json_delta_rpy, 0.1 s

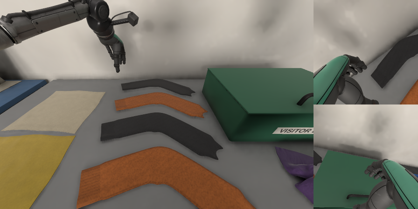R 475 -398 303, 18 25 -95, 93 -35 9, 78, tips 15 1 124, 21 93 125, 4 93 125, -12 94 122, -28 95 107. L 768 158 141, 1 2 -100, -100 0 -1, 78, tips 15 -1 124, 21 -93 125, 4 -93 125, -12 -94 121, -28 -95 107. Base. Head 0 17. Camera 250 0 322, 79 0 -61, 0 -100 0

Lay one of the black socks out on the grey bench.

{"right": {"position": {"x": 1.6, "y": -5.2, "z": -8.5}, "rotation": {"roll": 2.1, "pitch": -0.5, "yaw": 0.0}}}
